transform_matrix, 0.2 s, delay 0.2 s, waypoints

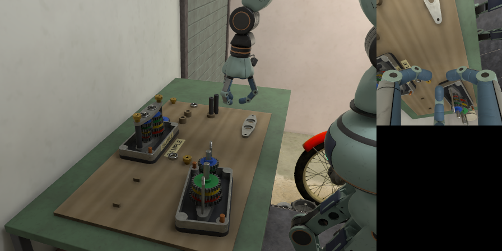R 379 5 947, 6 4 -100, -63 77 -1, 29, tips 0 -23 132, 20 11 132, -19 11 133. Base. Camera 196 955 1353, 30 -84 -45, -94 -33 -1
matrix: -0.771 -0.634 0.065 0.379 -0.633 0.773 0.035 0.005 -0.073 -0.014 -0.997 0.947; gripper: 0.029; thumb: 0.000 -0.023 0.132; index: 0.020 0.011 0.132; middle: -0.019 0.011 0.133
base: 0.000 0.000 0.000

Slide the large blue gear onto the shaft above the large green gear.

matrix: -0.771 -0.634 0.065 0.379 -0.633 0.773 0.034 0.006 -0.072 -0.015 -0.997 0.946; thumb: 0.000 -0.022 0.132; index: 0.019 0.011 0.132
base: -0.001 -0.030 0.000
